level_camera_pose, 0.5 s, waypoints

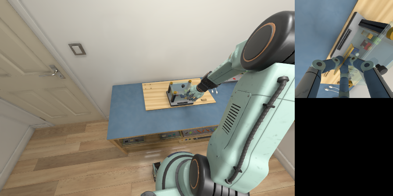R 331 603 465, -4 96 28, -13 -29 95, 0, tips 0 -9 147, 5 5 146, -6 5 146. Base. Head -7 53. Camera 764, 0 80 60, 100 0 0
R583651366496596528487471595000t500500500i500500500m500500500 B500500500 E500500

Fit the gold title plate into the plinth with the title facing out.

R578668367495595531488469594000t500512493i489491492m511491492
